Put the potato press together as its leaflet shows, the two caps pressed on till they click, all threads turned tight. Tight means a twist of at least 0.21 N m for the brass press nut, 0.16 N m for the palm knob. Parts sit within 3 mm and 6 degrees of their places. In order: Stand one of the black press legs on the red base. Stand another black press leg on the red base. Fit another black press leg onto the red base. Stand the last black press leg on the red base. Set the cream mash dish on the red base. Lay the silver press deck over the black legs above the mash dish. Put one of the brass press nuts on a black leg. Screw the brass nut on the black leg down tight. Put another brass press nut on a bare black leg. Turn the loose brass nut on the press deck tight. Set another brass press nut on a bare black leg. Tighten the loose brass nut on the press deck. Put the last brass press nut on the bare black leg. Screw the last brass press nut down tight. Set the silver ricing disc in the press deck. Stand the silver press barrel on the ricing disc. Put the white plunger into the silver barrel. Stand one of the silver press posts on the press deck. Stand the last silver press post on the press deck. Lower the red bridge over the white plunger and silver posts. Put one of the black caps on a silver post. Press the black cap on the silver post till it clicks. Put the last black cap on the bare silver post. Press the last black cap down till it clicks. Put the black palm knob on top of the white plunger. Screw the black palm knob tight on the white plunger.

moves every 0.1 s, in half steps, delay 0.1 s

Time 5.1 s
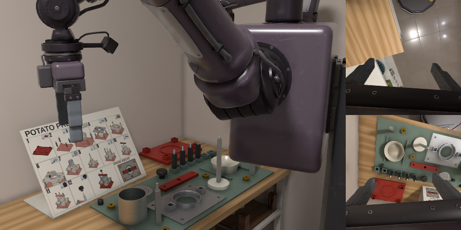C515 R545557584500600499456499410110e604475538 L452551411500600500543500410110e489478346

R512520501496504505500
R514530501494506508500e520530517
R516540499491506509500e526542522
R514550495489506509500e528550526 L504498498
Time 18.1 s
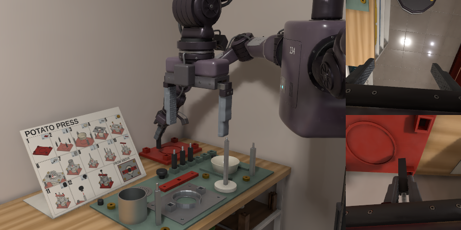C515 R481631637461589524448500415015e571528607 L510551412500600500576500435110e570478367

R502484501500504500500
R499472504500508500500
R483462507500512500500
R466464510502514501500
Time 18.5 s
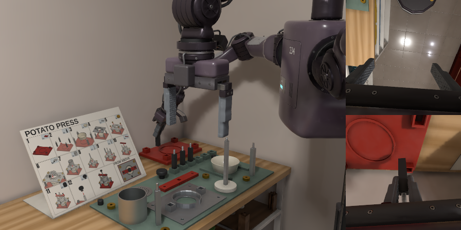C515 R479626638462589526444500417015e571528607 L510551413500600500576500435110e570478367

R449482512502518501500
R442506515502518501500
R459522512503516500500
R481526506502512501500
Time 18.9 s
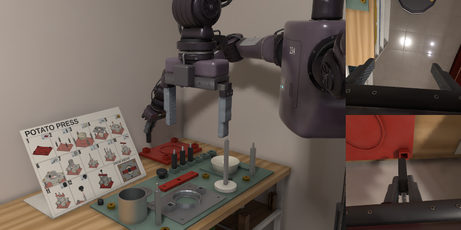C515 R468627641466589531434500425015e557530601 L510551412500600500576500435110e570478367

R499514502
hold
R506496499
hold
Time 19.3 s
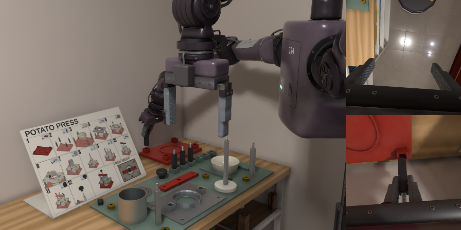C515 R468629642466588532432500427015e556531601 L510551413500600500576500435110e571478367

hold
R498502496
R500506497
R500506497
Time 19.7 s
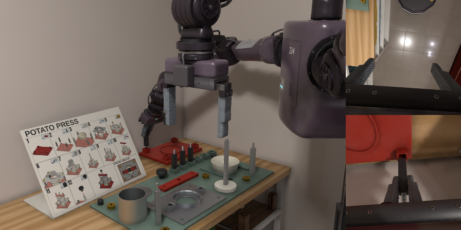C515 R467630642466588532432500427015e555532600 L510551412500600500576500435110e570478367

R502506497
R502508497
R504508498
R502508497
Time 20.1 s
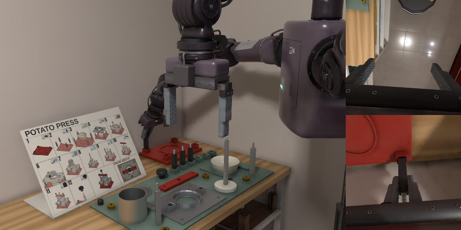C515 R467633642466588532432500427015e554533599 L510551412500600500576500435110e570478367

R501508498
R501508498
R502508497
R502506497
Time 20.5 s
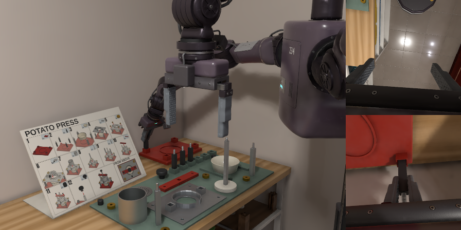C515 R467636642466588532432500427015e553535598 L510551412500600500576500435110e570478367

R502506497
R502508497
R502508497
R501504498
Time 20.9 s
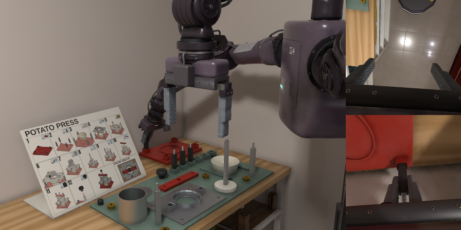C515 R467638642466588532432500427015e552536598 L510551412500600500576500435110e570478367

hold
hold
hold
R502500497
R502498497500500500519
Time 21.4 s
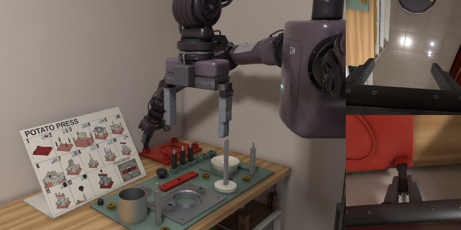C515 R467638642466588532432500427015e552536598 L510551412500600500576500435110e570478367

hold
hold
hold
hold
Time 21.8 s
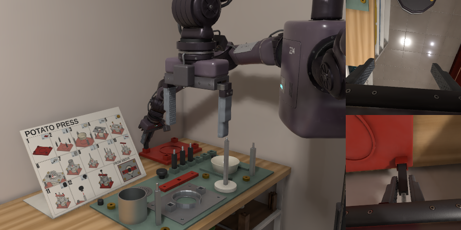C515 R467638642466588532432500427034e552536598 L510551412500600500576500435110e570478367

hold
R503496500
hold
hold
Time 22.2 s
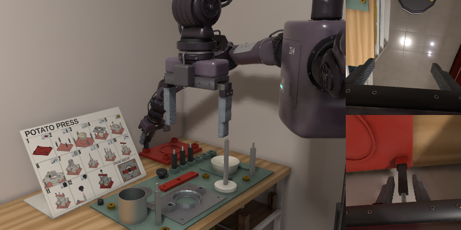C515 R467638642466588532432500427034e552536598 L510551412500600500576500435110e570478367

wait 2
R509484491e502486504
R515470486
R519454484
R525444479
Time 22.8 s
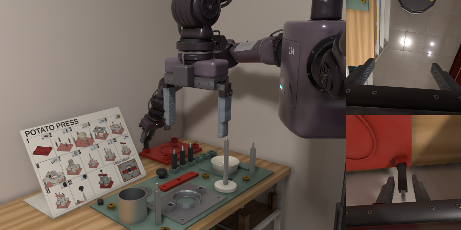C515 R469634640466588532432500427034e556532601 L510551412500600500576500435110e570478367

R531432471501498498500
R536430467504494495500
R540448462510480480500
R543470462515466466500
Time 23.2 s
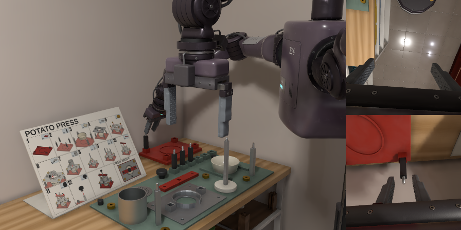C515 R476620635467589533435504424034e567526606 L510551412500600500576500435110e570478367

R544484460515458459500e481480492
R547492460514456456500e475482490
R547496460513456458500e474484488
R549498459509456457500
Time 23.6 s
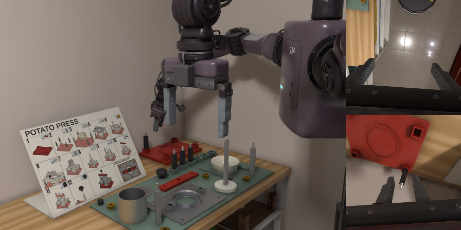C515 R485617626484592535467529410034e564522605 L510551412500600500576500435110e570478367

R549498459506456457500
R548500458504456456500
R548502458502456457500
R547504460499456457500
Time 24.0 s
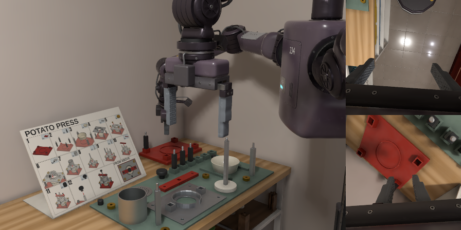C515 R495617617502593537509537407034e558520602 L510551412500600500576500435110e570478367

R547506460496456458500
R548508458494456456500
R547510460492456457500
R545514461489458457500e458494472
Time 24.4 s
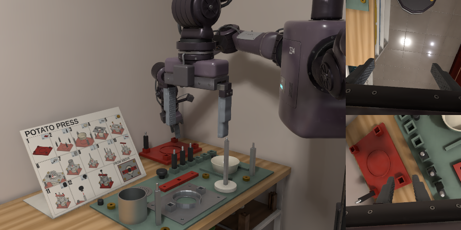C515 R506619608521590538554521419034e552520599 L510551412500600500576500435110e570478367

R539516467488464462500e455492467
R529514474489472470500e459500471
R518508486493484483500e476504482
hold
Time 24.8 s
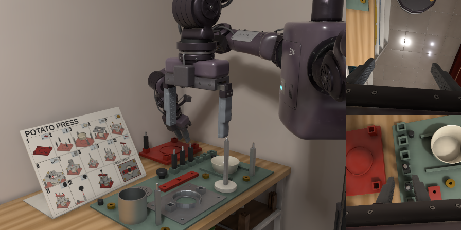C515 R512623602533587537573501432034e545519594 L510551412500600500576500435110e570478367

hold
R503498500
R503500500
R506510505500500500500
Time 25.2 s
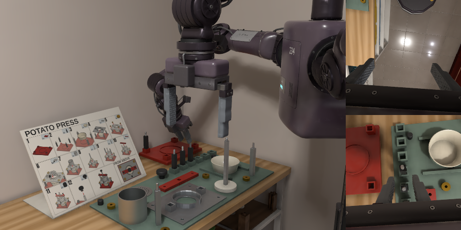C515 R513623602534587537573500432034e546519594 L510551412500600500576500435110e570478367

R511522513
R517536517
R520546520
R524550522
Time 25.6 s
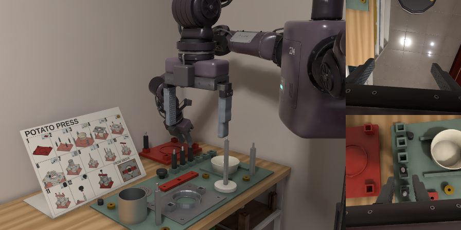C515 R515631606534587537573500432034e546523594 L510551412500600500576500435110e570478367

R522546521
R518538516
R513528512
hold
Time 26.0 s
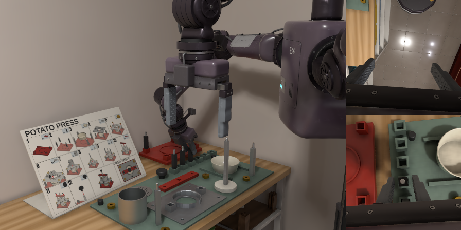C515 R519639609534587537573500432034e546527595 L510551412500600500576500435110e570478367

R504502501
hold
R501498498500500500466
hold
hold
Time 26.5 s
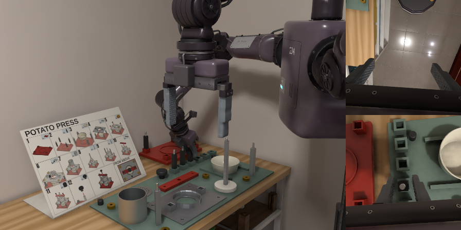C515 R519640610534587537573500432034e546528595 L510551412500600500576500435110e570478367

hold
hold
hold
hold
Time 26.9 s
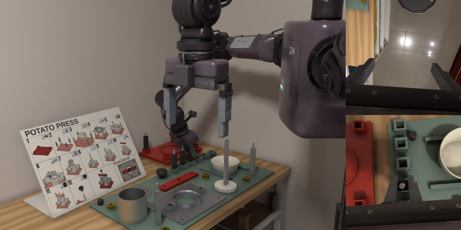C515 R519640610534587537573500432015e546528595 L510551412500600500576500435110e570478367

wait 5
R504498501
hold
R503498500
hold
hold
R501484498
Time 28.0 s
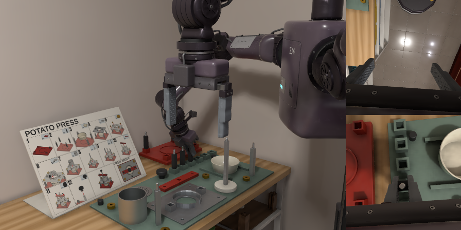C515 R519640610534587537573500432015e547528595 L510551412500600500576500435110e570478367

R503470500
R502456501
R501450508500496500500
R495458531494480501500
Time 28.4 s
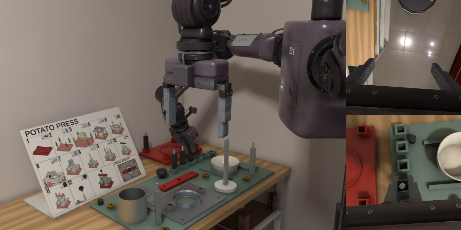C515 R519633611534587537574500432015e550524598 L510551412500600500576500435110e570478367

R489472556488462503500
R485488568486452505500e561508535
R483500574489446505500e565522532
R484504577492442504500e562520527
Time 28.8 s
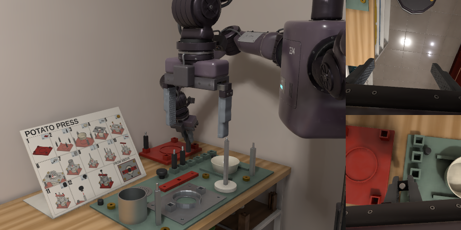C515 R516629623521590537590497456015e563524604 L510551412500600500576500435110e570478367

R480502575494442505500e561516522
R482502573495442506500
R482500573498442506500
R480498572503440507500
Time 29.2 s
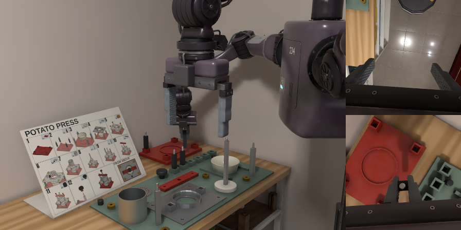C515 R512630640501593537600499499015e576527608 L510551413500600500576500435110e570478367

R482496573505440506500
R482496573506442505500
R481496570508442506500
R482496569511444505500
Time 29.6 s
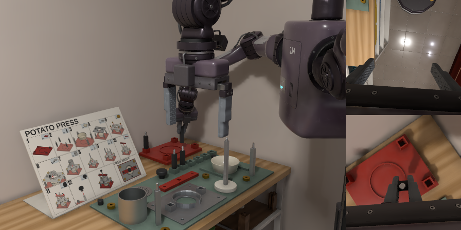C515 R507630659479591536589502546015e582527609 L510551413500600500576500435110e570478367

R484496563513448507500
R486496549511458505500
R493496534508470503500
R495496516506484502500
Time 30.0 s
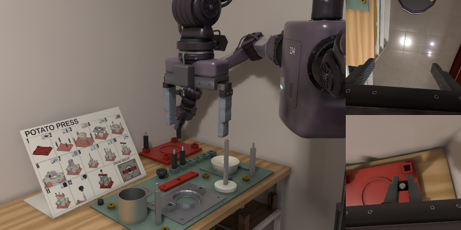C515 R504630670465587534571501570015e581529609 L510551413500600500576500435110e570478367

hold
R501496496
hold
hold
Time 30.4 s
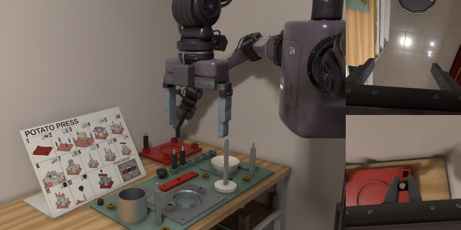C515 R503630671463586535568500573015e581529609 L510551412500600500576500435110e570478367

hold
R495498511
R486500522497502500500
R482502524
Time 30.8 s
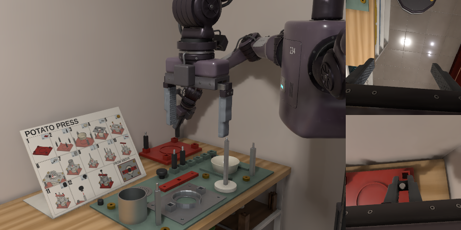C515 R502630674464587534569500573015e577529608 L510551412500600500576500435110e570478367

R484502523
R492500511
R500496503
R504494498
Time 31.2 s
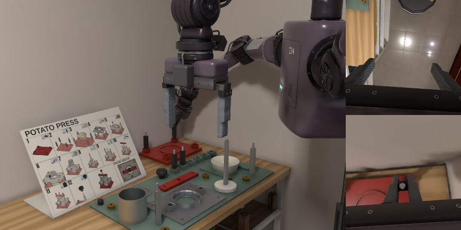C515 R499631677464587534569501573015e571531607 L510551413500600500576500435110e570478367

hold
hold
hold
hold
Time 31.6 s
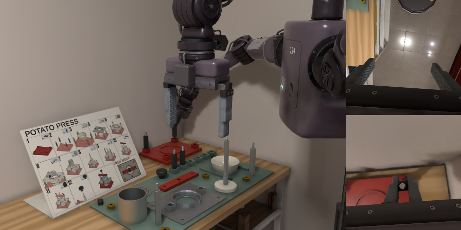C515 R499631677464587534569501573015e571531607 L510551412500600500576500435110e570478367

R503496500500502500500
R504498498
R502504497
R502508497
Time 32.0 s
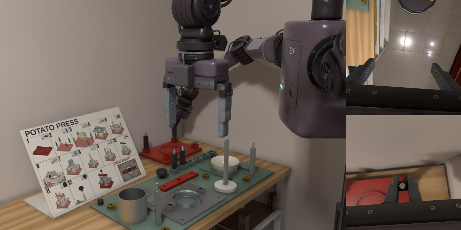C515 R499631677464587534570501572015e571532607 L510551412500600500576500435110e570478367

R502508497
R502508497
R502508497
R502506497
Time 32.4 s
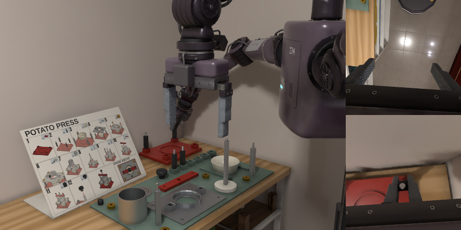C515 R499634677464587534569501572015e570533606 L510551412500600500576500435110e570478367

R502506497
R502508497
R501508498
R501508498
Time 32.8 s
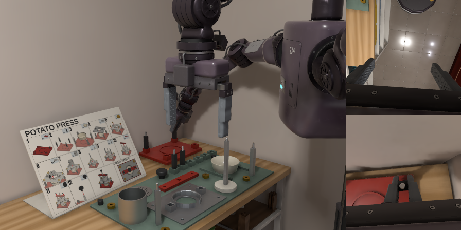C515 R499637677464587534569501572015e568535606 L510551412500600500576500435110e570478367

R502508497
R502506497
hold
hold
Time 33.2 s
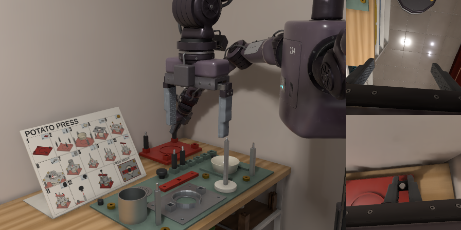C515 R499638677464587534570501572015e567536605 L510551412500600500576500435110e570478367

hold
R501498498500500500500
hold
hold
hold
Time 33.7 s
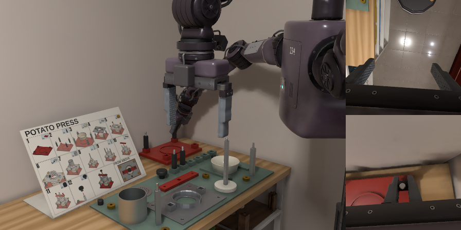C515 R499638677464587534570501572015e567536605 L510551412500600500576500435110e570478367

hold
hold
hold
hold
R502498497500500500519
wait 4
R501496498
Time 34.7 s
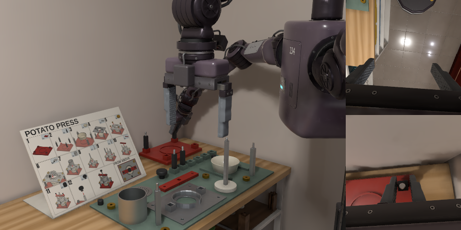C515 R499638677464587534570501572034e568536605 L510551412500600500576500435110e570478367

hold
hold
hold
hold
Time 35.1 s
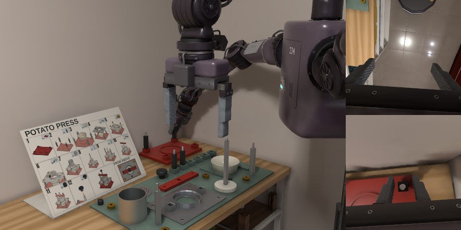C515 R499638677464587534570501572034e567536605 L510551412500600500576500435110e570478367

hold
R502496497
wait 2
R502496497
R504496495
R509488491
